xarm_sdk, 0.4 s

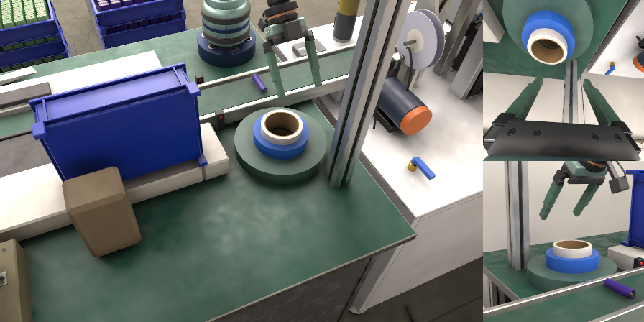R 411 12 169, 64 2 -77, -3 100 0, 80. Camera 1006 -376 753, -59 25 -77, 39 92 0
arm.set_servo_cartesian([410.7, 11.8, 168.8, 180.0, 39.8, -178.4])
arm.set_gripper_position(850)

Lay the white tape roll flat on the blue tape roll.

arm.set_servo_cartesian([411.2, 11.8, 175.1, 179.9, 39.9, -178.5])
